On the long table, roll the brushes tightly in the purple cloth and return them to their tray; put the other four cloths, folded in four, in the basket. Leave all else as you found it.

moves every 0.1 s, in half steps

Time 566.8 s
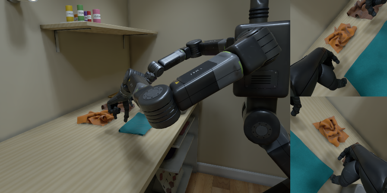C514 R488585538500600497400500505031t515515624i515579625m507544574r490540566l479539559e576511578 L471585482498600500576501436031t515485624i515422625m507457574r490460566l479461559e510545390

R502490490500468500500 L527490501497530503500
R502492490500466500500 L528492499497532503500
R502492490500466500500 L530492500498534505500
R502492488500464500500e497488497 L529492501498534505500
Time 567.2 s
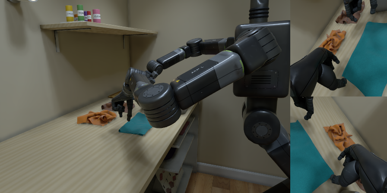C514 R488584536501600497402500482031t515515624i515579625m507544574r490540566l479539559e576509579 L476584483495600499560502420031t515485624i515422625m507457574r490460566l479461559e510543387

R503492488500462500500 L530492500497534503500
R501492487501462502500 L530492500497536503500
R502494484500462500500 L530492500497536503500
R501494482500462500500 L531492502498536505500
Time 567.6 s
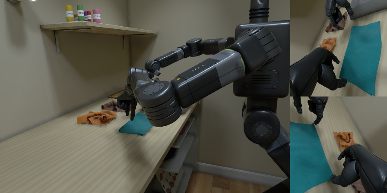C514 R488583533502600497410500457031t515515624i515579625m507544574r490540566l479539559e575510578 L482583483492600498538501407031t515485624i515422625m507457574r490460566l479461559e510541385

R501494482498462501500 L532492504498536505500
R500496480500464500500 L533494505497536503500
R499498477501464502500 L534496509499534503500
R496500471501466502500 L534498514499532503500
